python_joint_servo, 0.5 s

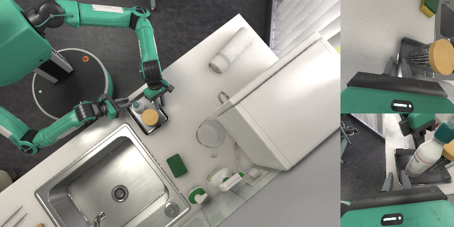R joints 58 -4 -58 91 -127 64 -24, 556 278 23, 21 79 -57, 94 0 34, 24. L joints 43 55 -23 103 -113 82 32, 662 391 23, 55 -25 -80, -1 -96 29, 24. Torso joints 526. Camera 847 305 1162, -11 9 -99, 62 79 0
right.servo_j([1.014, -0.072, -1.018, 1.587, -2.220, 1.114, -0.412])
right.gripper.move(0.024)
left.servo_j([0.759, 0.961, -0.396, 1.799, -1.972, 1.434, 0.554])
left.gripper.move(0.024)
torso.move(0.526)

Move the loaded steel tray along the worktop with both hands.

right.servo_j([1.016, -0.074, -1.018, 1.583, -2.218, 1.115, -0.413])
right.gripper.move(0.000)
left.servo_j([0.757, 0.962, -0.395, 1.797, -1.970, 1.433, 0.552])
left.gripper.move(0.000)
